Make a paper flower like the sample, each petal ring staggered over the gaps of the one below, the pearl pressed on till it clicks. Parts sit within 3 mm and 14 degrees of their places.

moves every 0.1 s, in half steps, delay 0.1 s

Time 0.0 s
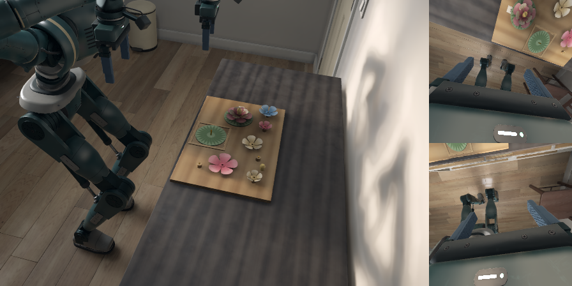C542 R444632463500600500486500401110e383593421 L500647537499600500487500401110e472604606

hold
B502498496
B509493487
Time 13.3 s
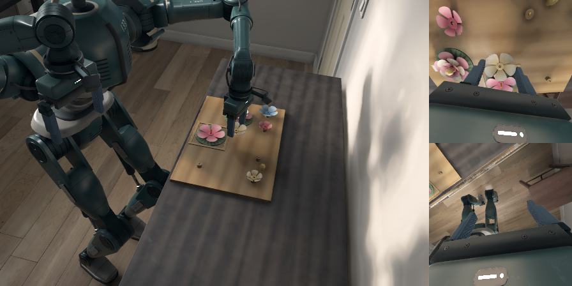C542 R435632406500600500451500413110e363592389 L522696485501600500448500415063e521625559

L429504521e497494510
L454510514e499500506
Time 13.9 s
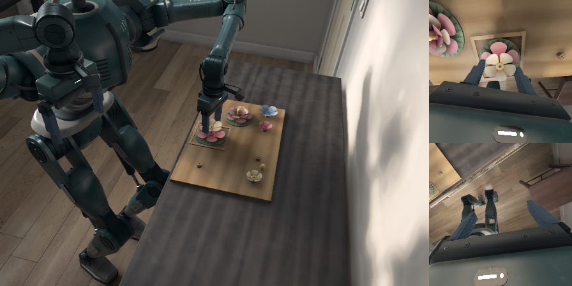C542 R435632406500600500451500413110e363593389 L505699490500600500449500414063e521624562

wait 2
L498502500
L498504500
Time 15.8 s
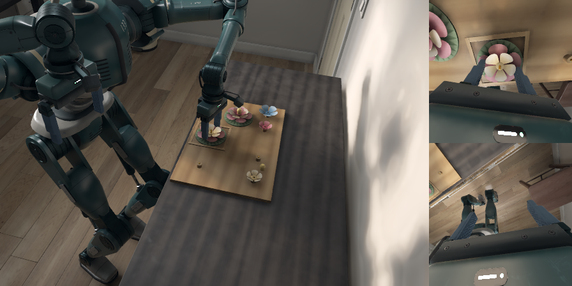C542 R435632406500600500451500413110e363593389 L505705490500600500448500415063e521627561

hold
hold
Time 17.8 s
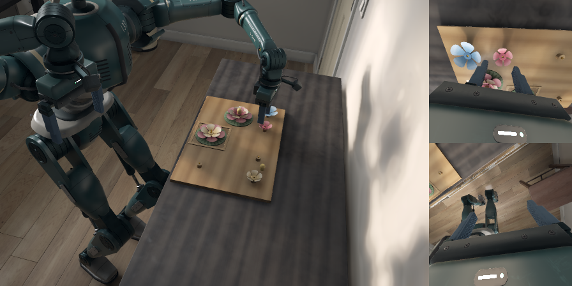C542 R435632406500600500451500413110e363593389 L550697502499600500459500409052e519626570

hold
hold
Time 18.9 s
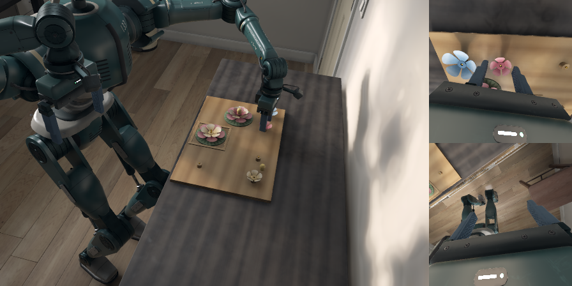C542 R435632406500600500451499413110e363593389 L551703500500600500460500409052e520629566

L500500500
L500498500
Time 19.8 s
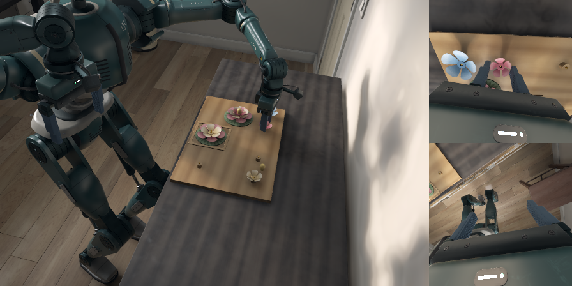C542 R435632406500600500451500413110e363593389 L551704500500600500460500409043e520629566

L484470496
L465466493500502500500
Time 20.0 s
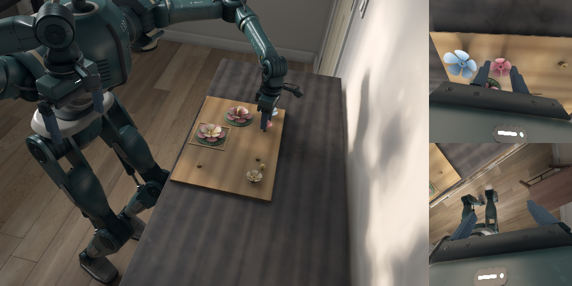C542 R435632406500600500451500413110e363593389 L551701500500600500460500409043e520629567

L435478486500506500500
L412492481500508500500
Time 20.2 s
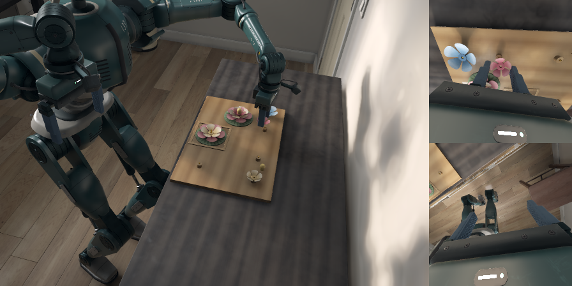C542 R435632406500600500451500413110e363593389 L548698499500600500459500409043e520627568

L402500479500508502500e498486504
L400502479500508502500e501488494
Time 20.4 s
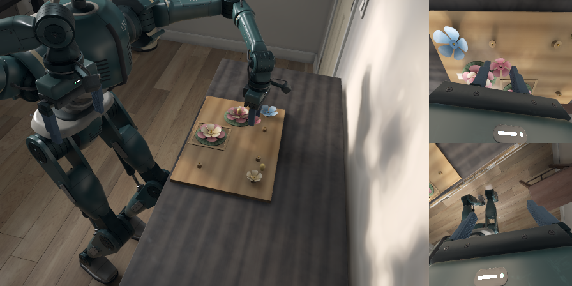C542 R435632406500600500451500413110e363593389 L538697497501600500456500410043e519626569

L398502479500508500500
L404502480500506500500
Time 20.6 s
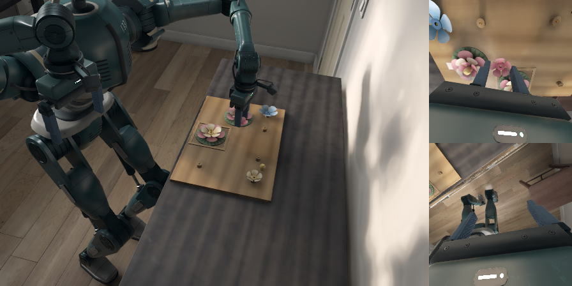C542 R435632406500600500451499413110e363593389 L527697495500600500454500411043e519624568

L415502483500506502500
L433504485500506502500
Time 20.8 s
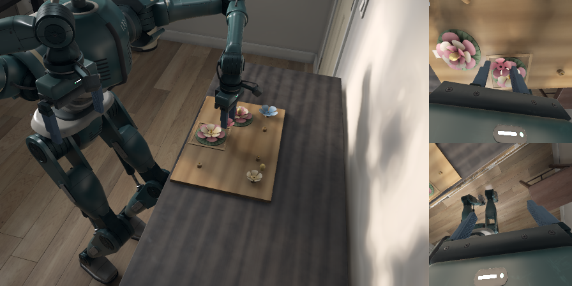C542 R435632406500600500451500413110e363592389 L516697493501600500451500413043e520624566

L457510490
L478512495
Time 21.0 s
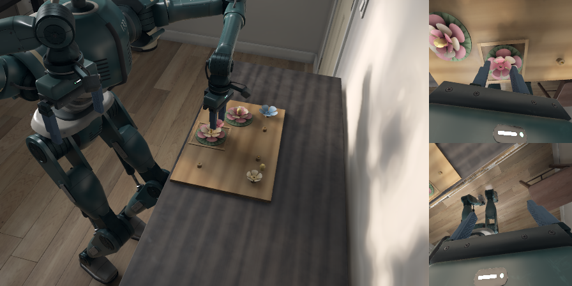C542 R435632406500600500451500413110e363592389 L508697491500600500449500414043e520624564

L492508499
hold
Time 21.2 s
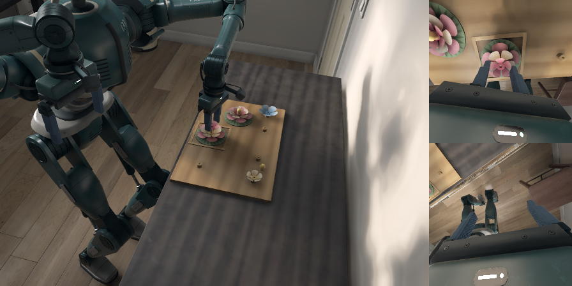C542 R435632405500600500451500413110e363592389 L506699491500600500449500414043e521625562

L500500500500502500500
hold
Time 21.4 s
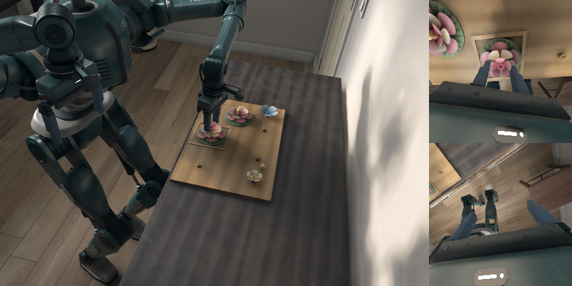C542 R435632406500600500451500413110e363592389 L505699491500600500449500414043e521625562

hold
L502502500
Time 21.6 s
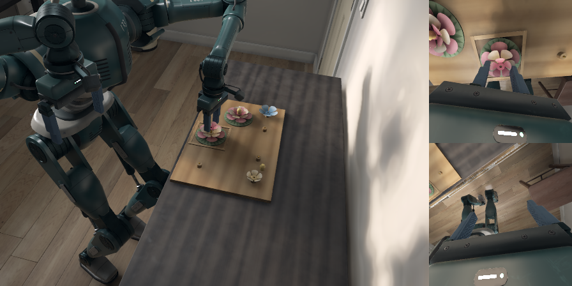C542 R435632406500600500451500413110e363592389 L505699491500600500448500414043e521625562

L502504500
L502506500
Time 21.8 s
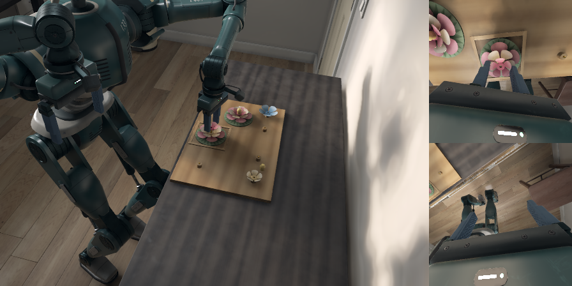C542 R435632406500600500451500413110e363592389 L506699491500600500448500414043e521625562

L500508500
L500510500
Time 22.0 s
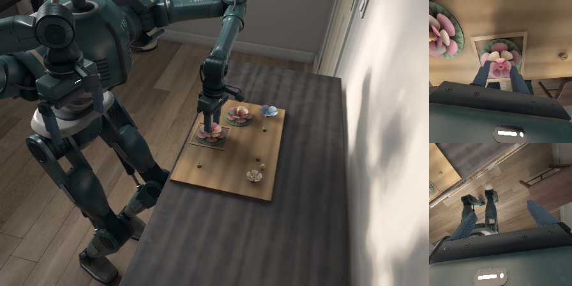C542 R435632406500600500451500413110e363592389 L506700491500600500448500414043e521625562

L500510500
L500510500
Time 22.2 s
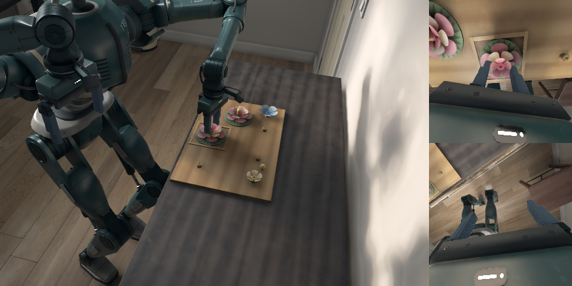C542 R435632406500600500451500413110e363592389 L506701491500600500448500414043e521626562

L500510500
L500508500
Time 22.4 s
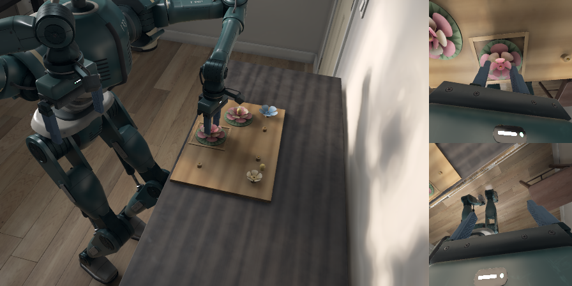C542 R435632406500600500451500413110e363592389 L506702491500600500448500414043e521627562

hold
hold
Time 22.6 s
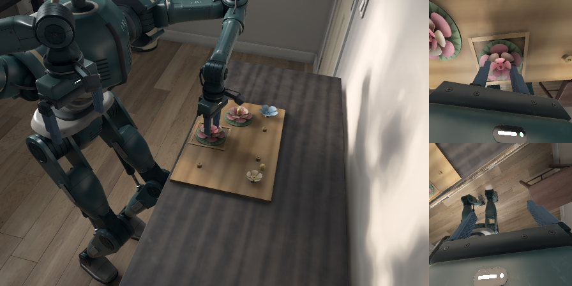C542 R435632406500600500451500413110e363592389 L506703491500600500448500414043e521627562

hold
L500500500500500500508
hold
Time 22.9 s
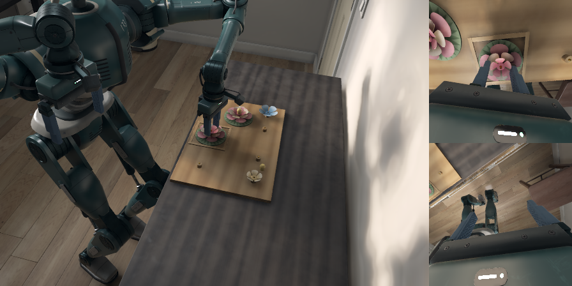C542 R435632406500600500451500413110e363592389 L506703491500600500448500414043e521627562

hold
hold
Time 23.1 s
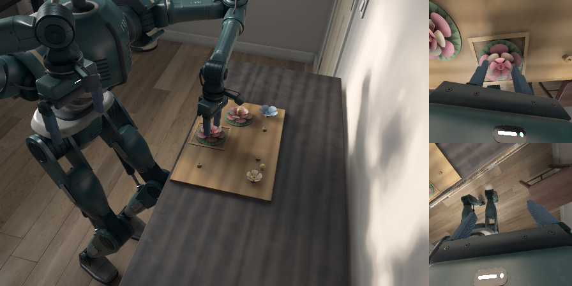C542 R435632406500600500451500413110e363592389 L506703491500600500448500414051e521627562

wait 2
L500492500
L500482500
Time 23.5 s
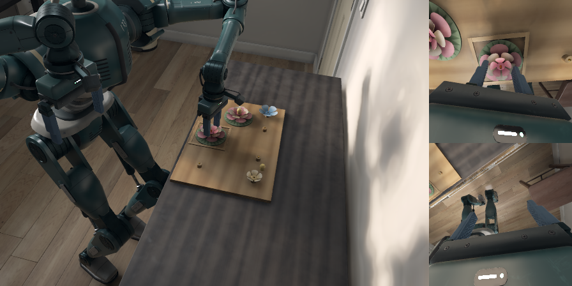C542 R435632406500600500451500413110e363592389 L506703491500600500448500414051e521627562

L507470493
L518464482500500500477e499476492
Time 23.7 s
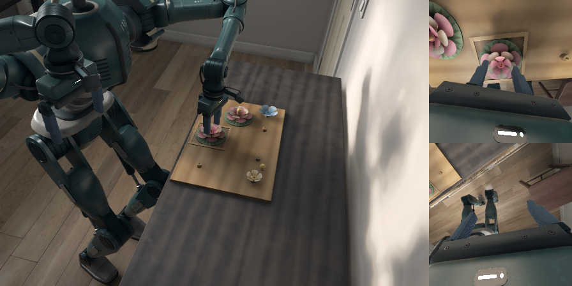C542 R435632406500600500451500413110e363592389 L506701491500600500448500414051e521626562

L541472463
L559486447
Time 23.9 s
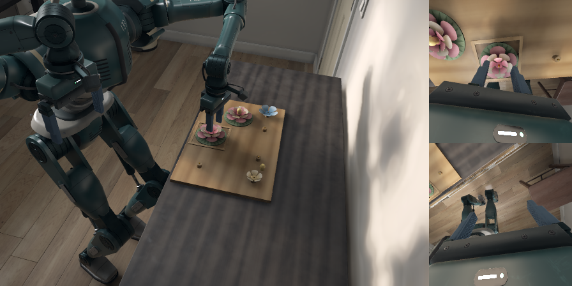C542 R435632406500600500451499413110e363592389 L509696488500600500448500414042e521624561

L568496438
L573500435
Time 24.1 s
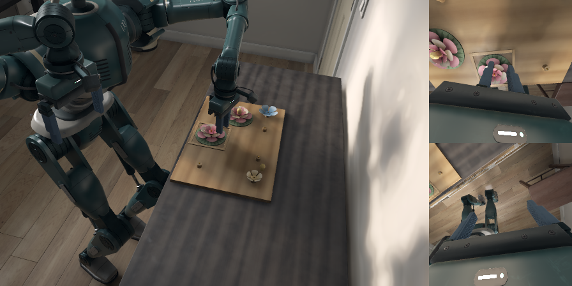C542 R435632406500600500451499413110e363593389 L516695482500600500448500414028e521623557

L571502434
L571502434
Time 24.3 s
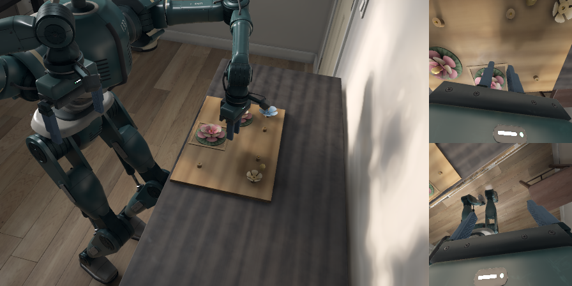C542 R435632406500600500451499413110e363592389 L524695474500600500448500414028e522625550

L571502434
L568502438
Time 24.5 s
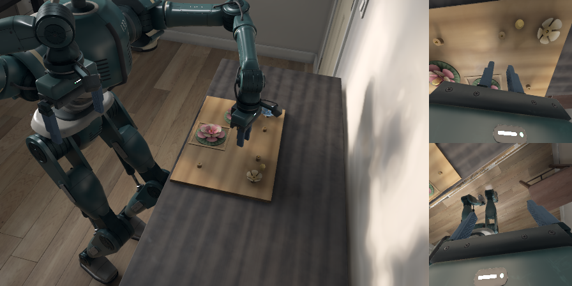C542 R435632406500600499451499413110e363592389 L530696469499600500448500414028e522626542

L557502449
L548504460
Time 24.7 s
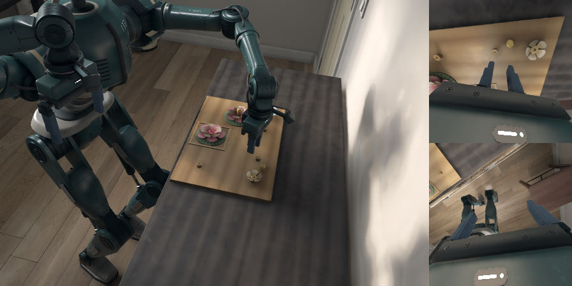C542 R435632405500600499451499413110e363592389 L539696460499600500448500414028e521628534

L532508474
L516510486
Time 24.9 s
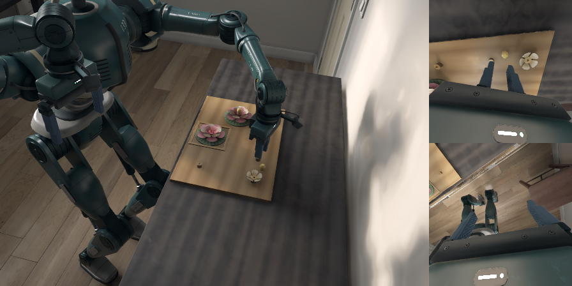C542 R435632406500600499451499413110e363592389 L543696456499600500448499414028e519630528

L507506495
hold
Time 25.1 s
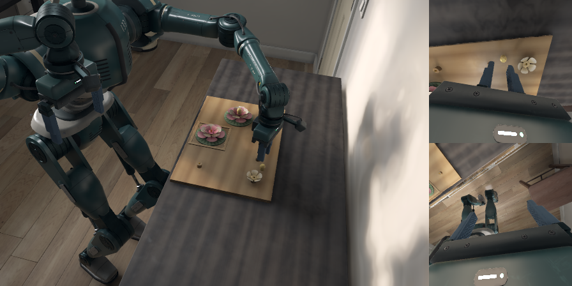C542 R435632406500600500451499413110e363592389 L544697455499600500448499414028e519631525

hold
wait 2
L501510494
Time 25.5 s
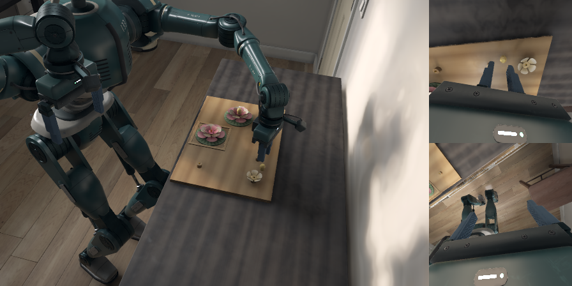C542 R435632406500600500451500413110e363593389 L544697455500600500448500414028e519631525

L501524490
L501536490
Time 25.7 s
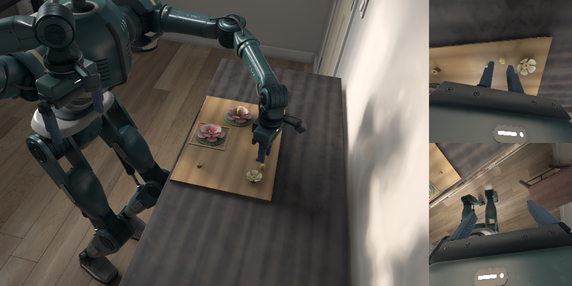C542 R435632406500600500451500413110e363593389 L545699454500600500448500414028e518631525

L501538494
L501530496
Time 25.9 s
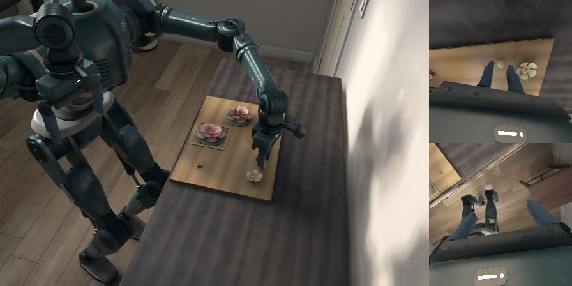C542 R435632405500600500451500413110e363593389 L545703454500600500448500414028e518634523

L500520498
L500510500
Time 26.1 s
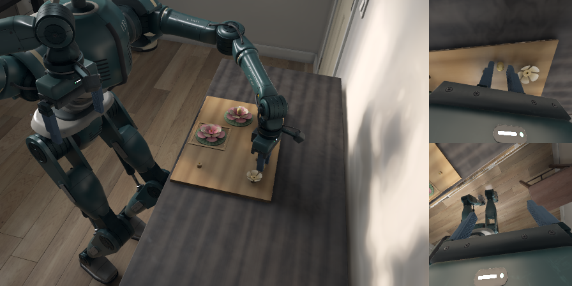C542 R435632406500600500451500413110e363593389 L545706453500600500448500414028e518636522

hold
hold
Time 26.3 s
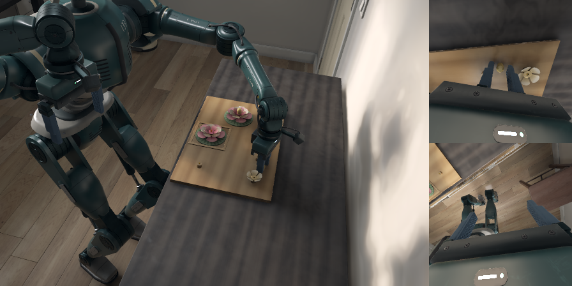C542 R435632406500600500451500413110e363593389 L545707453500600500448500414028e517636522

L500500500500500500472
hold
hold
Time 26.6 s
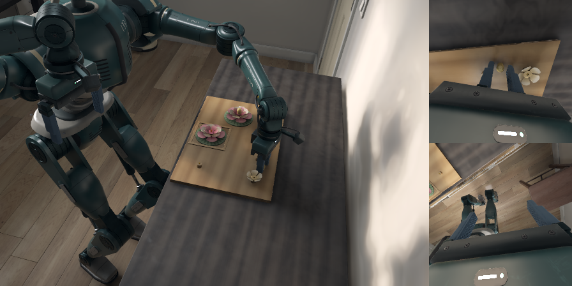C542 R435632406500600500451500413110e363593389 L545707453500600500448500414028e517636522

hold
hold
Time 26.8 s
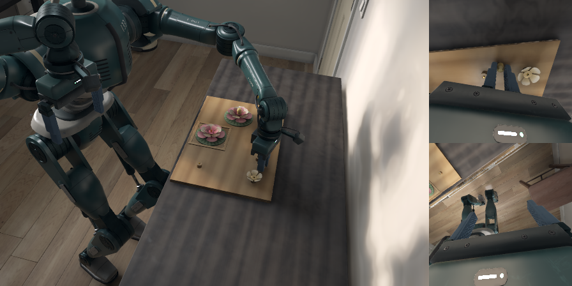C542 R435632406500600500451500413110e363593389 L545707453500600500448500414016e517636522

hold
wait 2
L500490500
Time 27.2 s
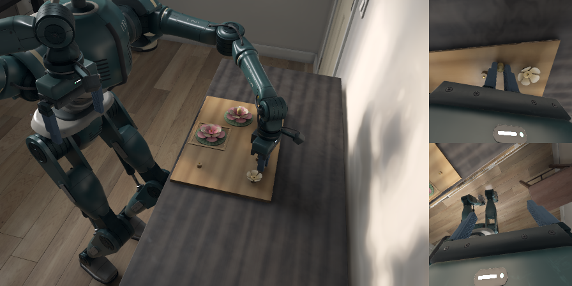C542 R435632406500600500451500413110e363593389 L545707453500600500448499414015e517636522

L500478500
Re500500500 L498460504e503470506
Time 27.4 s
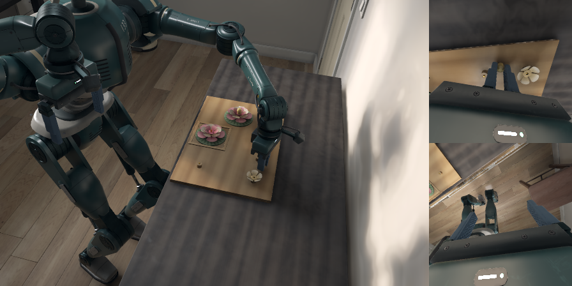C542 R435632406500600500451500413110e363593389 L545706453500600500448500414015e517636522

L491450509
L466460532
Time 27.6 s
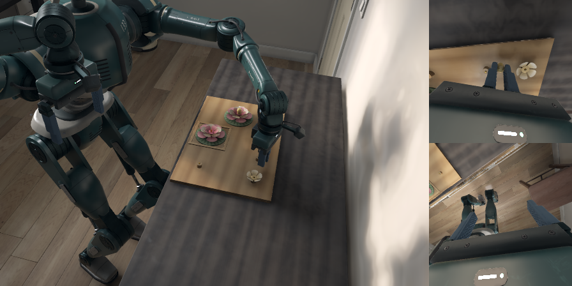C542 R435632405500600500451500413110e363593389 L544701454500600500448500414015e518633523

L440480557
L429492569
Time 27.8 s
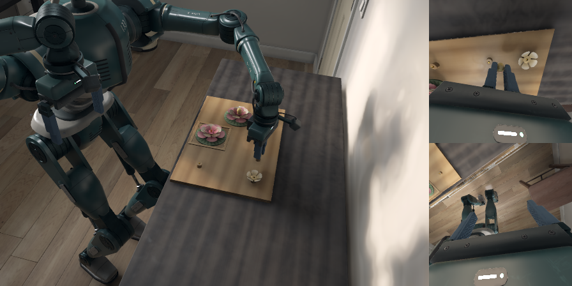C542 R435632405500600500451500413110e363593389 L539697458500600500448500414015e519629528

L427498569
L424502571
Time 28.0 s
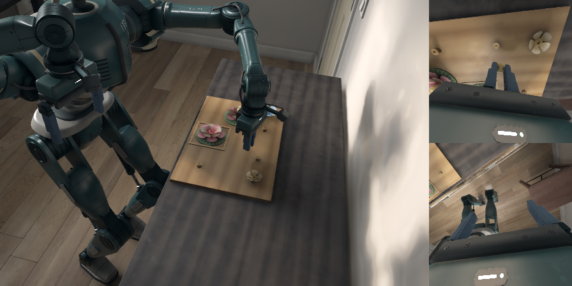C542 R435632406500600500451500413110e363593389 L531696466501600499448500414015e521627538

L424504571
L427504569
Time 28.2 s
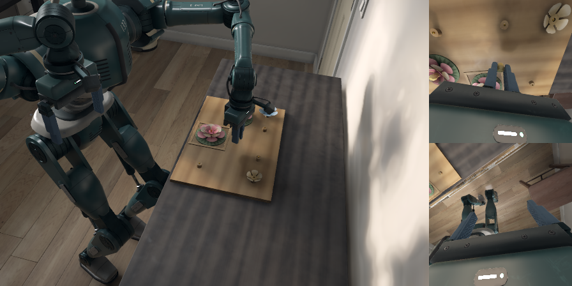C542 R435632405500600500451500413110e363593389 L523696474501600499448500414015e522625546

L429502568e496490560
L436502560e494488548
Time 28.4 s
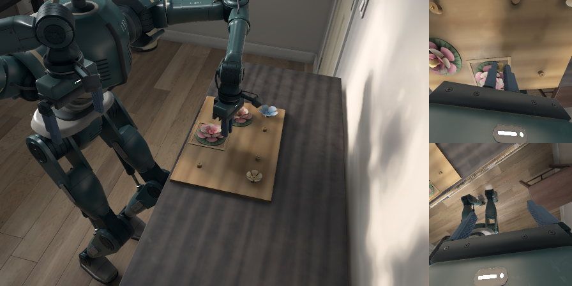C542 R435632406500600500451500413110e363593389 L515697481501600499448500414015e522625553

L448506548
L468510530
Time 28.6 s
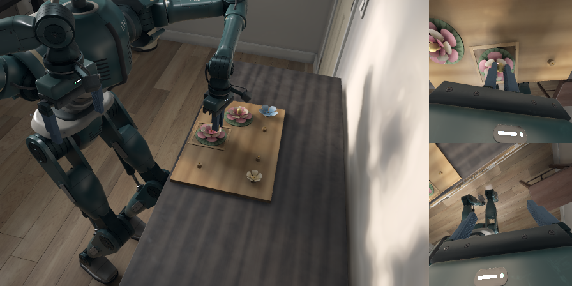C542 R435632406500600500451500413110e363592389 L510697486501600499448500414015e521623559

L486512514
L495508505
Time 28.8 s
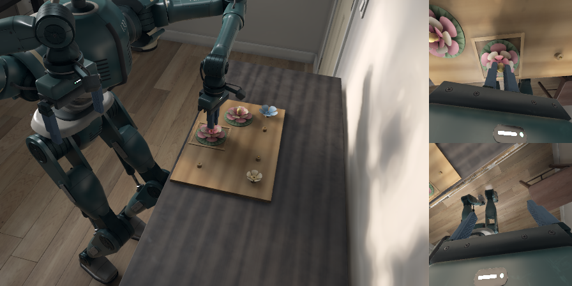C542 R435632406500600500451500413110e363593389 L506697490501600500448500414015e521623562

L498504502
hold
